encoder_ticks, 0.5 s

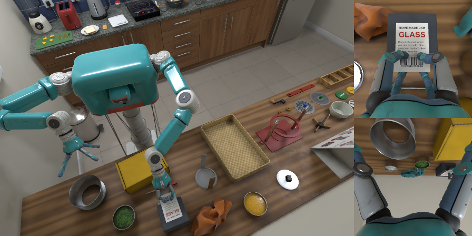R joints 88 70 -74 129 69 -72 27, 465 -200 1097, 56 12 -82, 43 81 40, 126, tips 0 -105 99, 104 0 100, 0 104 100, -104 0 100. L joints 86 30 -94 71 -126 57 37, 664 125 947, 63 6 -77, 61 -65 45, 28, tips 0 20 123, 21 0 123, 0 -21 123, -23 0 123. Torso joints 487. Base. Camera 923 169 1870, -60 10 -80, 25 97 -6
3054,2848,1207,3520,2831,1226,2359,126,0,-105,99,104,0,100,0,104,100,-104,0,100,3030,2387,983,2852,619,2695,2470,28,0,20,123,21,0,123,0,-21,123,-23,0,123,487,0,0,2048

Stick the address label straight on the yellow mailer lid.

3054,2848,1207,3520,2831,1225,2359,126,0,-105,98,106,0,98,0,105,98,-105,0,98,3036,2392,986,2858,626,2700,2467,10,0,11,123,11,0,123,0,-11,123,-16,0,123,487,0,0,2048
